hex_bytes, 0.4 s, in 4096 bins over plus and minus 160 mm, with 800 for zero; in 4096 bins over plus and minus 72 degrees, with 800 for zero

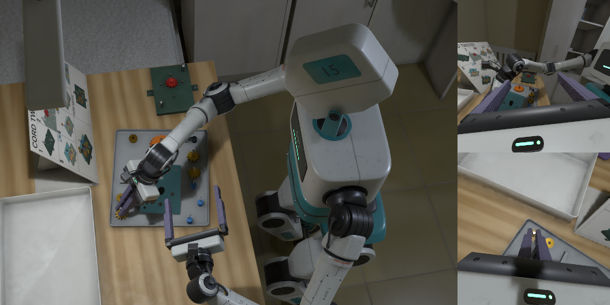R -232 1777 802, -46 86 -24, -45 0 89, 10. L -19 1555 741, -12 10 99, 93 -33 15, 128. Base. Camera 1814, 4 87 49, 100 -5 0

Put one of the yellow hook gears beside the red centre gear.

83599A53B7C780585BFFA800800800800800800000800800800
